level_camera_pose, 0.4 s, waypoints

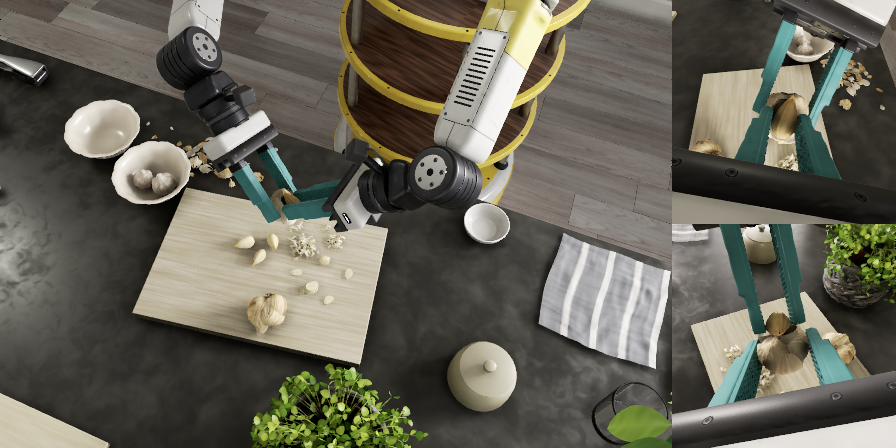R -69 790 500, 52 60 -60, -52 -33 -79, 48. L -43 772 490, -75 62 23, 44 21 87, 26. Camera 951, 2 86 51, 100 -2 0
R483697375552560440448467421048 L489693372425562523544521587026

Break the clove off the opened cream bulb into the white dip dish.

R482697375552560440448467422039 L492690371425562524544520587015
